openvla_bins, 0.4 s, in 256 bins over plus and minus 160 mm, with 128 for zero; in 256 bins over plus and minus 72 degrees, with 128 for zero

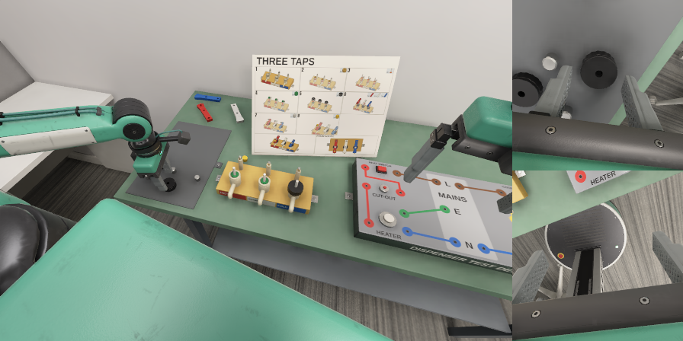R 287 24 304, 0 62 79, 90 34 -26, 110. L -262 21 619, 0 62 79, 0 79 -62, 53. Base. Head 25 52. Camera 543, 0 -61 -79

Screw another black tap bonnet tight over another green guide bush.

128 128 128 128 128 128 255 129 129 128 128 128 128 122 128 128 128 128 128
